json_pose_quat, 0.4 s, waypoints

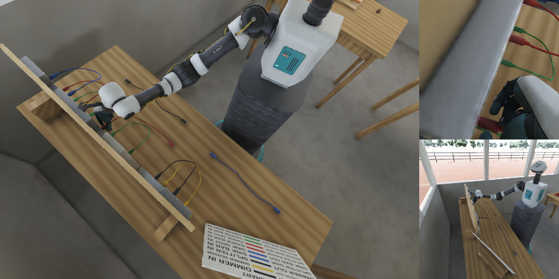R 564 -580 173, 46 20 -86, -24 -91 -34, 13, tips 17 27 107, 17 67 108, 6 44 73, -10 41 62, -21 39 56. Base. Camera 740 -80 1009, -38 -8 -92, -44 89 11
{"arm": {"position": [0.564, -0.580, 0.173], "rotation": [0.143, -0.952, 0.158, -0.218], "gripper": 0.013, "thumb": [0.017, 0.027, 0.107], "index": [0.017, 0.067, 0.108], "middle": [0.006, 0.044, 0.073], "ring": [-0.010, 0.041, 0.062], "little": [-0.021, 0.039, 0.056]}, "base": [0.000, 0.000, 0.000]}

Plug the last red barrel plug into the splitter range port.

{"arm": {"position": [0.542, -0.580, 0.192], "rotation": [0.132, -0.957, 0.132, -0.223], "middle": [0.006, 0.044, 0.074], "ring": [-0.010, 0.040, 0.065], "little": [-0.021, 0.039, 0.059]}, "base": [0.000, 0.000, -0.001]}
